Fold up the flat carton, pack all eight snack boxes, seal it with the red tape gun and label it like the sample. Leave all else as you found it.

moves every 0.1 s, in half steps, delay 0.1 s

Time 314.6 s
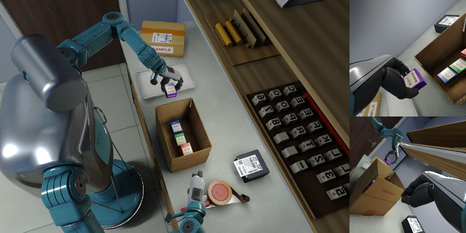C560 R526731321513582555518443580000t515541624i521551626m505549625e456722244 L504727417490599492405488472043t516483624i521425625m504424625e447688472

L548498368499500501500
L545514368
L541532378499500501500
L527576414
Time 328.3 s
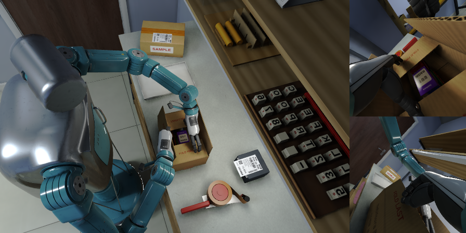C560 R497740370508582557513442581000t515539625i521555625m504554625e457739266 L525764379502600495470505595096t515537605i521370607m504370608e462708445

R536530508499522499500 Lt500500499m501506503
R531540507497524500500m499501501
R524548506499524501500
R517550505499518501500 Lm501506503
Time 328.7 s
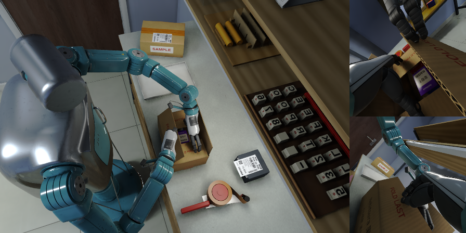C560 R504746371517582555525442578001t515539625i521555625m504555626e453743270 L525764379502600495471505595096t515537605i521370607m504370608e462708445

R511548502 L499504507t500497503i500504503m501506504
R507544501497504500500 L499474510t500491509i500509508m501509508
R500538500 L498438511t501487511i500513510m500512510e504464522
R497534500m501499499 L498416511501496501500i500513509m500511509e505452527
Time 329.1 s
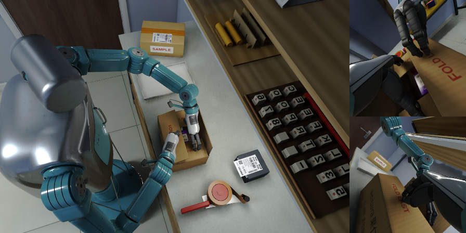C560 R506753371521582554529442577000t514543623i521555626m503555626e449744271 L525758380501600497470504595096t515531612i521377614m504377615e462705447

R497532500t501495501i500499500 L499410513500492500500t500492506i500514509m500512508e505452527
R496532499t502493502 L501418514499476501500t500495503i500512507m500512507
R494532497t502491503 L502426518500460503500t500496502i500511506m500512506
R494524497t502489503 L502434518500450503500t500496502i500512504m500512503
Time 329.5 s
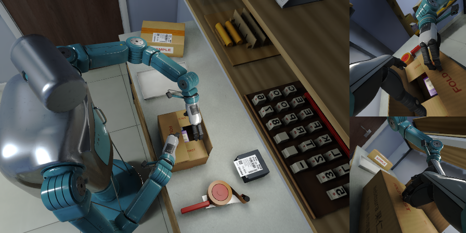C560 R506757371521581554529442576000t514546622i521556626m504555625e448744270 L525741384501600497455503589096t515521618i521393623m504391624e461696454

Rt503487504 L504440517500446503500t500495503i500510502m500511501
Rt503485504 L505450518500444503500t500493504i500508501m500506500
Rt503483505 L505458518500444503500t500492504i500504500m500505500
Rt504482505 L508472518499446504500t500490503
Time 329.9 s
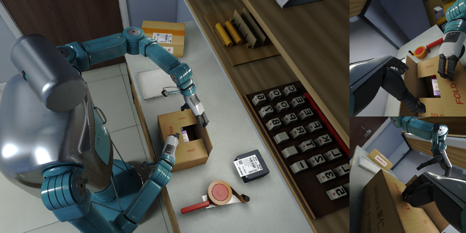C560 R506757371521581554529442576000t514547622i521556626m504555625e448744269 L526730387501600498424502565096t515515622i521403625m504401625e460689459

Rt504480505 L511484518499446504500t500489502
Rt505479506 L512494519500446506500t500495502i500504501m500503501
Rt505478506 L511496518500446506500t500480504i500514501m500508500e508484491
Rt505477506e492504503 L511498518500446506500t500494501i500502500m500502500
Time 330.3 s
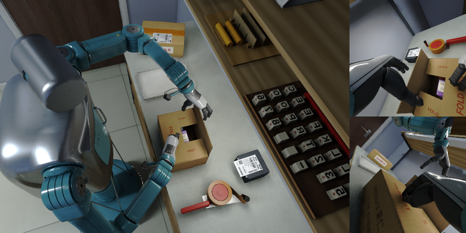C560 R506757371521581554529442576000t514546622i521556626m504555625e448744270 L528728391498600497405499531082t515504625i521408626m504406625e461686458

Rt505476505 L511502518502448504500t500484501i500506501m500504500
Rt505475505 L509528514502460504500t500506498i500491499m500495500
Rt505473505 L506552508500474503500m500496500
Rt505472505 L503558506500486503500
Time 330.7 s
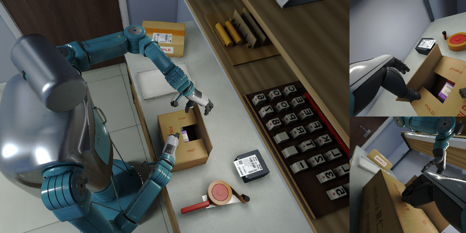C560 R506757371521581555529441576000t515545623i521556626m504555625e448744270 L529733394496600497400496502077t515498625i521407626m504405625e462687455

Rt505471505 L501544501
Rt506471504 L500526497
Rt506470504
Rt506470504
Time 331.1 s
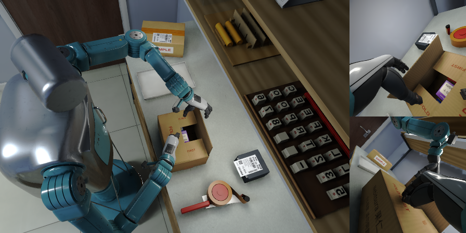C560 R506757371521581555529441576000t515543622i521555626m504555625e448744270 L530739394495600497400495499083t515502625i521404625m504404625e462691454

Rt506470505
L499500499t500498500i500503500m500503500
R496526499 L490500496t500497500m500501500
R497528500t505471505 L481500494t500487501i500510501m500505500
L478500494t500497500i500504500m500504500
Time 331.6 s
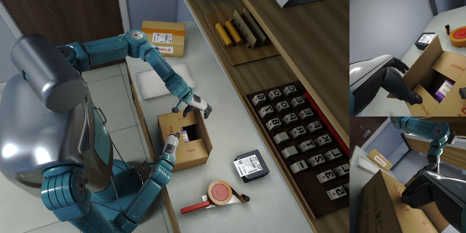C560 R506756371521581555529441576000t517542623i521555626m504555625e448744270 L528739394495600497400495500079t515500625i521407625m504406625e462691455

Rt503471505 L480500495t500498499i500501500m500505500
L481502494t500500499i500498500m500505500
Rt502471504 L480504492t500498499m500505500
L480506492t500495500m499500500e497498506
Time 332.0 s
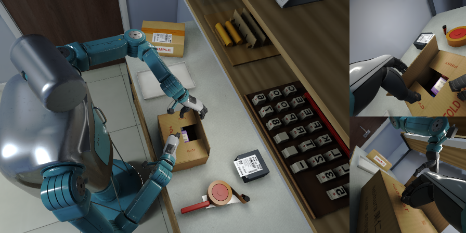C560 R506756371521581555529441576000t517542624i521555626m504555625e448744270 L524739392496600497400496499072t515495624i521406625m504410625e461692456

Rt501470504 L480508492t500494500i500506500m500502500
L486508495t501482499i500514500m500507499
L493506496t502470496i500524500m501513499
Rt500470504 Lt502466492i500528499m500515498
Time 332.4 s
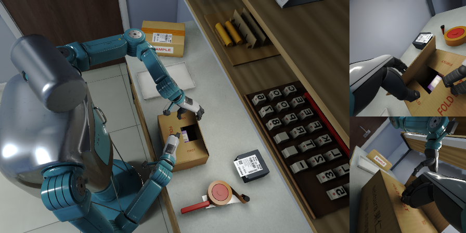C560 R506756371521581555529441576000t517541623i521555626m504555625e448744270 L521740392496600497400496499058t516484624i521409625m504412625e461691457

Lt499512501i500505500m500502501
Rt499471504 Li500500499
Li501497499
hold
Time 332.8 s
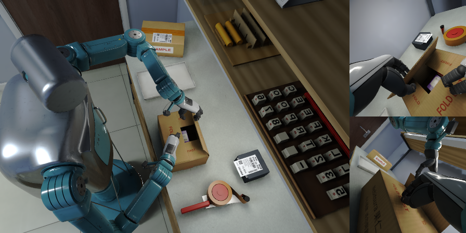C560 R506756371521581555529441576000t517541623i521555626m504555625e448744270 L521740391496600497400496499053t515484624i521414625m504417625e461691456

Rt499471505 Lm500499500
hold
L494506497t500504500i500501501m500497500
L484512494m500496500
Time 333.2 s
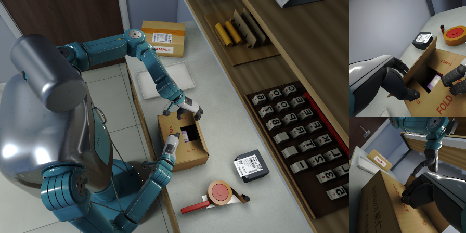C560 R506756371521581555529441576000t516542624i521555626m504555625e448744270 L520740392496600497400496499061t515490625i521413625m504415626e461692457

L474518493
Rt499471503 L470526491i501505500m500498499
L471534490
Rt499471503 L476542491i501506500m500501500
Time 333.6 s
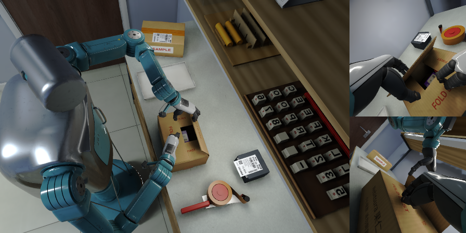C560 R506756371521581555529441576000t516542624i521555626m504555625e448744270 L516742390497600497400497499068t515493625i521411625m504411625e459694458

L481546494501502501500i501505500m500502500
L488550495501502499500
R497524500 L494550497500500497500m500501500
R496514502t499470504 L497546500500500497500
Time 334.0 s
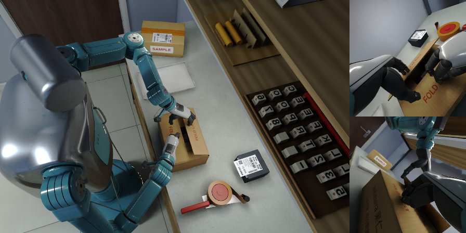C560 R506756371521581555529441576000t516542623i521555626m504555625e448745270 L512750389499600497400499500065t515494625i521415625m504413625e458699457

R495496490t499463503i500506500m500506500 L501538501500500497500e494514500
R502468459496498502500t499457501i500512500m500511500 L506532503501500499500i500499501e497508497
R514456426493496496500t499455497i500517500m500515500 L509526502501500499500i500497501e498508496
R528470407488492489500t500463494i500518500m500516500 L507524501i500496501
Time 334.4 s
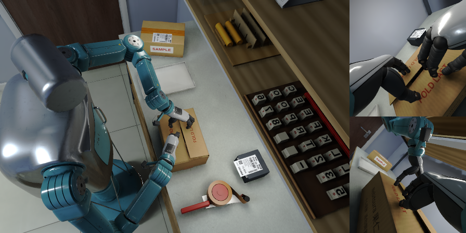C560 R506751366521582553528443577032t515514626i521562626m504562625e450741264 L513756389502600497400502500064t515494625i522418625m504413625e457701457

R539490401485488484500t500487496i500513500m500514500 L503524500i500495500
R543500399482488481500t502515501 L501520501t501497500i500495500
R545504397481488480500t501524503m500504500e503444438 Li500495500
R541508396479488478500t501521502 Lt501496500
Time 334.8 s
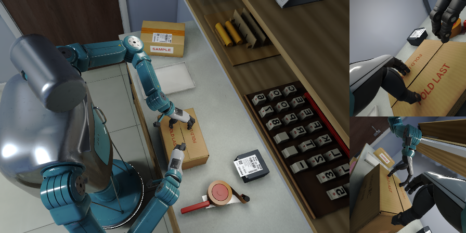C560 R514749345527585545515450585063t516499624i521577626m504577625e453728248 L514757389502600497400502500068t514496624i522414626m504414624e457702457

R534516398476486476500 Lt501497500i500497500
R522526398470482470500t499505500 Lt501493501i499502500m500501501
R511536399466478463500 Lt501488501i499507500m500503501
R502544399461476459500 Lt502482500i499511500m500505501
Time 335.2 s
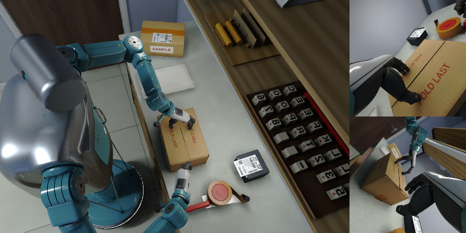C560 R520753323540586533497465594048t516515625i521577626m504578625e449718238 L514757389502600497400502500069t514496624i521412626m504414625e457702457

R497550402461476459500 Lt502480499i500510499m501505500
R496552412463476463500 Lt501483499i500506499
R497554432472482472500 Lt501491500i500501500m500502500
R501556463485490484500 Lt500497500i500497500m500500501
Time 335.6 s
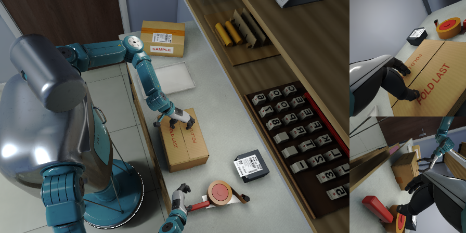C560 R520762303558579520474494596047t515515625i521577626m504578625e443712232 L513757389502600497400502500052t515486624i521422625m504416625e457702457

R501548487 Lt500501500i500495500m500499500
R503526500497500500500 Lt500503500i500494500m500498500
Lt500503500i500495500
R501502501 Lt500504500m500497501
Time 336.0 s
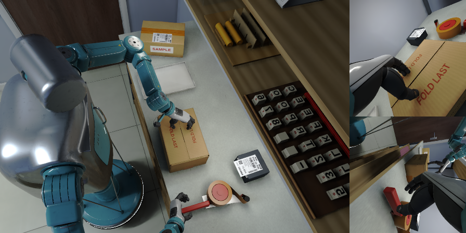C560 R520770300561577518472500596047t515515625i521577626m504578625e442715233 L514757389502600497400502500054t515487624i521418625m504417624e457702457

R500502500500500500500 Li500497500
Lt500505500i500498500
hold
R507506501 Li500499500m500496501
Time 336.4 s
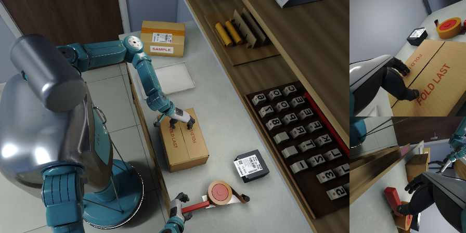C560 R520770300561577518472500596047t515515625i521577626m504578625e441715233 L514757389502600497400502500056t515487624i521415625m504417624e457702457

R520520505 L499520501
R530534509
R532540510 Lt500505501
R530536509 L497520503
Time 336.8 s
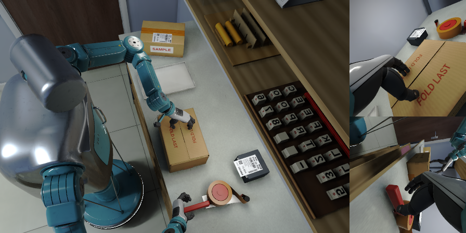C560 R525775301561577518472500596047t515515625i521577626m504578625e444721238 L514757389502600497400502500057t515488624i521414625m504417624e457702457

R524530509 Li500499500
R519522506
R510512504
hold
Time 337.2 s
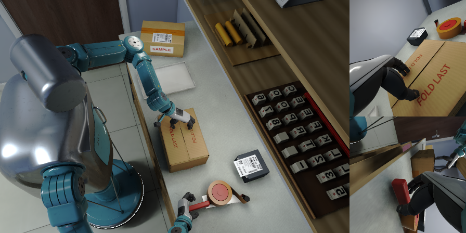C560 R529781302561577518472500596047t515515625i521577626m504578625e447725242 L514757389502600497400502500057t515488624i521414625m504417624e457702457

hold
Rt500504500i500495500m500496500
Rt500510500i500489500m500490500
Rt500512500i500487500m500488500
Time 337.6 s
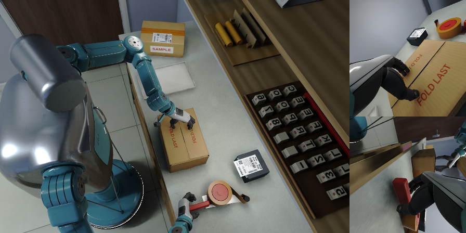C560 R529781302561577518472500596040t515519625i521573626m504574625e447725242 L514757389502600497400502500057t515488624i521414625m504417624e457702457

Rt500512500i500487500m500488500
Rt500511500i500494500
Rt500502500i500495500m500495500
Rt500503499i500496499m500499500
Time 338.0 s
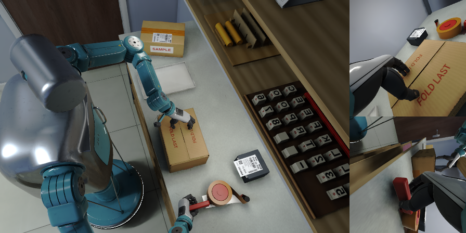C560 R529781302561577518472500596020t515528625i521563626m504563626e447725242 L514757389502600497400502500057t515488624i521414625m504417624e457702457

Rt501517494i499486495m500495498
Rt503530488i499480492m500492496
Rt503530488i499480492m500492496
Rt503531487i499478491m500490496
Rt503530488
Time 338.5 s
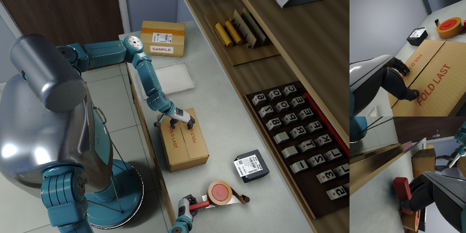C560 R529781302561577518472500596016t516530624i521561626m504562625e447725242 L514757389502600497400502500057t515488624i521414625m504417624e457702457

Rt503528489i499479492m501491497
R504488501499500501500t502526490i499481493m501492497
R507458504497500506500t502524491i499482493m501493497
R512430508496500510500t501521492i498484494m500494497
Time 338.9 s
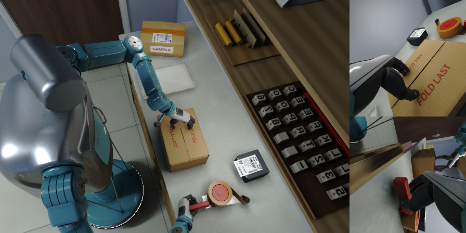C560 R529779303560578518472500596016t516530624i522561626m505562625e448723241 L514757389502600497400502500057t515488624i521414625m504417624e457702457

R516420509496500513500t502519494i499485495
R519420512498500511500t504517495
R520422513498500511500t505519494i499485494m500491496
R522426512498500511500
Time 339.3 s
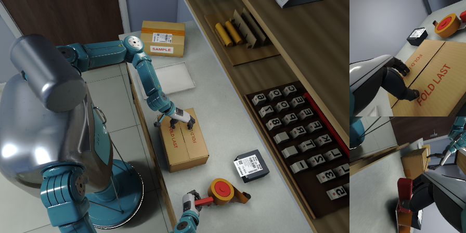C560 R532763305554583515472501596017t513530624i522561626m505564626e456717240 L514757389502600497400502500057t515488624i521414625m504417624e457702457

R525428512499498513500
R528432514499498513500t506522493i499485495m500490496
R528436514498500511500t506524492i499484494m500489495
R528440514498500511500
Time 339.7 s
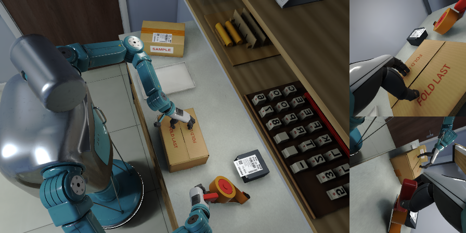C560 R537748307546588514471500596017t514530624i521561626m505564626e466713244 L514757389502600497400502500058t515488624i521414625m504417624e457702457

R529444516498500511500
R530450514498502511500t505523492m500490495
R530454514498502511500
R529458516498500511500
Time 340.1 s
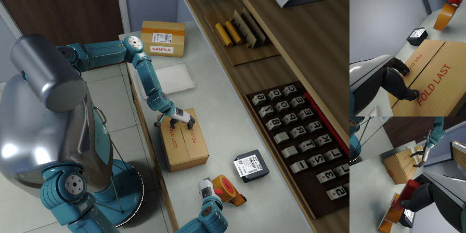C560 R542738310537592511472500596017t515530624i521560626m504563626e476710251 L514757389502600497400502500058t515488624i521414625m504417624e457702457

R529462516496500510500
R528468514496500510500
R526474513496500510500
R527476511498508514500
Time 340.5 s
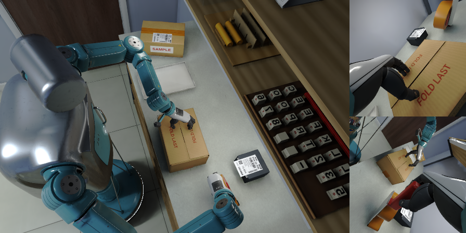C560 R548730313529595509471500596017t517530624i521561626m504562625e485705259 L514757389502600497400502500058t515488624i521414625m504417624e457702457

R535470513501528525500
R537464512502548534500
R535464513502556534500t501524492m500492497
R523466510503560527500
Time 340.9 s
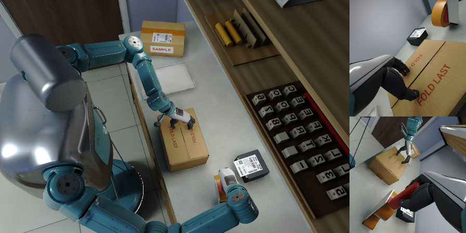C560 R554724315511599504495497600017t518530624i521561626m504561625e491699267 L514757389502600497400502500058t515488624i521414625m504417624e457702457

R509468508501562517500
R497470506500564508500t500523492m501493497
R487474505502566504500e477506457
R483476506500568503500t499522493i499484494
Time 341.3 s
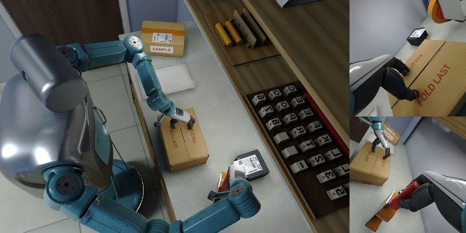C560 R555718316501600502540498592017t517529624i521561626m504561625e489699262 L514757389502600497400502500058t515488624i521414625m504417624e457702457

R480478507499568501500
R482478505499566501500
R483476506500566503500
R483476506500566503500t500521493i500486495m500494497
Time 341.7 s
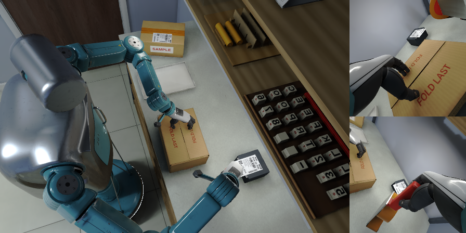C560 R551714317501600501578499563017t516529625i520560626m504561625e486699258 L514757389502600497400502500058t515488624i521414625m504417624e457702457

R483480506499568501500
R482484505499568501500
R483488506500566500500t500521493
R483492506500566500500
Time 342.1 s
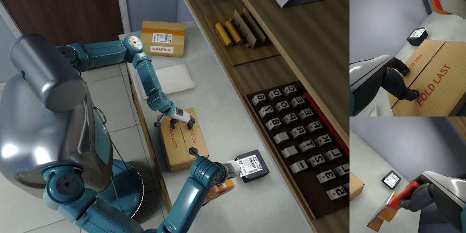C560 R547710318500600500598500519017t516529625i521560626m504562625e488698261 L514757389502600497400502500058t515488624i521414625m504417624e457702457

R482496508500566500500e523480532
R480498507499568501500t500522492i499485494m500493497e524462524
R483496506499566501500e524438519
R483498506500566500500e522404512
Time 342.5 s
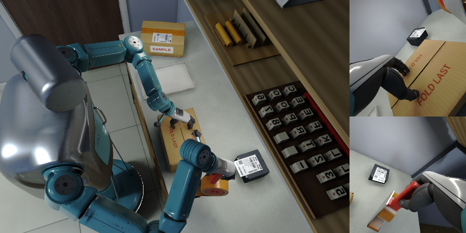C560 R542710319500600500596500471017t516529624i521560626m504562625e493692267 L514757389502600497400502500058t515488624i521414625m504417624e457702457

R483498506500566500500t500523492i499484494m501492497e518382513
R483498504500568500500t501524492e512384525
R483496509500568500500t501525491i499483493e509396541
R484496515501566499500e510416555
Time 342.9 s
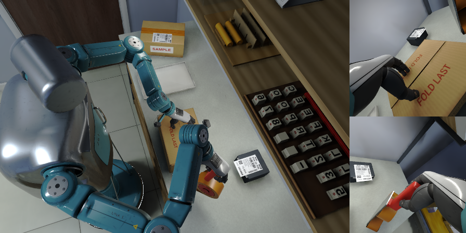C560 R539710321500600500571500430017t515529624i521560626m505562625e496669272 L514757389502600497400502500058t515488624i521414625m504417624e457702457

R487496523503562497500e507436561 Le497508500
R491496530503554494500t501524492i499484494e507456563
R493496531503544494500e504466555
R494498524501530496500e503480544
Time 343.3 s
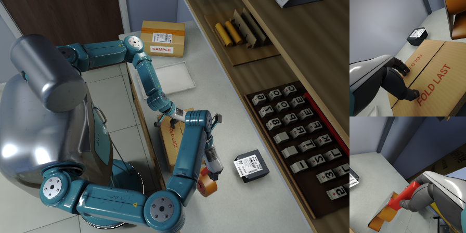C560 R536710326503600501536500407017t515529624i521560626m505562625e497658284 L514757389502600497400502500058t515488624i521414625m504417624e457701457

R498498511501514499500e501488523
Rt501522492
R501498499500500500500
R500498500
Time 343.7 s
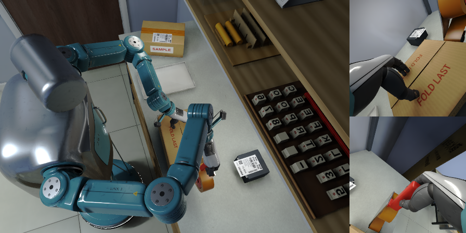C560 R535710328504600502526500404017t515529624i521560626m505562625e497657286 L514757389502600497400502500058t515488624i521414625m504417624e457701457

hold
R495496517501500501500
R476492556507498504500e496472540
R461490584511498502500e490452559
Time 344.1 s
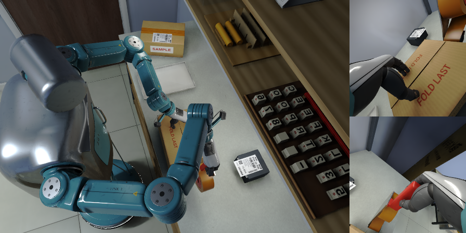C560 R534709330504600503526502404017t515529624i521560626m505562625e497655290 L514757389502600497400502500058t515488624i521414625m504417624e457701457

R460490583514500499500e484448553
R468494565514502497500e484456542
R475496548e486468536
R480496536504500496500e491482527
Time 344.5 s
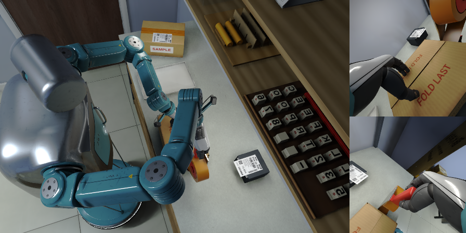C560 R526708346505599510526508404018t515529624i521561626m505562625e494646300 L514757389502600497400502500058t515488624i521414625m504416624e457702457

R487496526t501525492i499482493e496494516
R494494516504498498500t502526491i499479492m500490496e498494509
R499494510i499478491m500489495e499496499
hold
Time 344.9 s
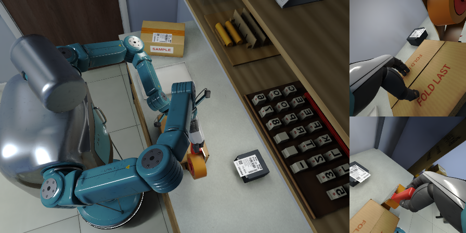C560 R524707349508599507526505404018t515530624i520563626m504564625e493644304 L514757389502600497400502500058t515488624i521414625m504416624e457702457

hold
hold
R495484536494498500500e489490544
R488470567480498498500
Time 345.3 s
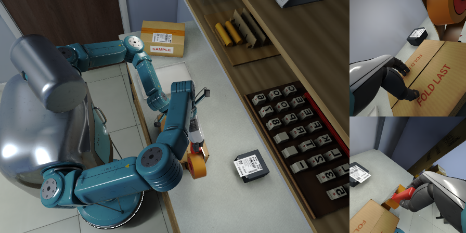C560 R524707350508599506526504404018t515531624i519563626m504564625e492644308 L514757388502600497400502500058t515488624i521414625m504416624e457702457

R481472583474496496500e478514610
R479484576476496494500e471518603
R484486556483496495500t502526490i501476490e464502584
R488482543491496498500t502527490m500488496e463488558
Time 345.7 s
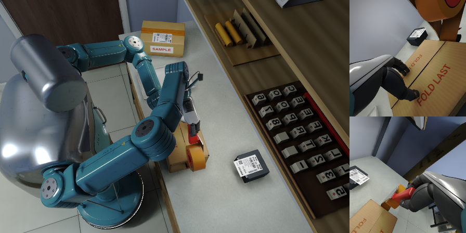C560 R520702363513598484528481406018t515531624i519563626m504564625e485645330 L514757388502600497400502500059t515488624i521414625m504416624e457702457

R492484533499496501500e475490534
R494490530t502528489i497478491e481496526
R491496543e476504535
R487500553t502527490i496480492e472514545
